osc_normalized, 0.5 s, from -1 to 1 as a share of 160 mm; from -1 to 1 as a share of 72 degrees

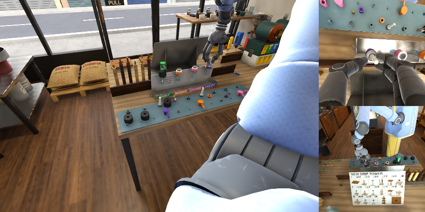R 520 -932 981, 2 15 -99, 42 89 14, 20, tips 0 -22 177, 15 21 178, -15 20 178. Base. Camera 113 -68 1373, 54 -52 -66, -70 -71 0

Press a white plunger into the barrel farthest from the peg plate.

[-0.004, 0.035, 0.135, -0.033, 0.001, 0.000, 0.74, 0.000, 0.000, 0.000, 0.000, 0.000, 0.000, 0.000, 0.000, 0.000, 0.000, 0.000, 0.000]
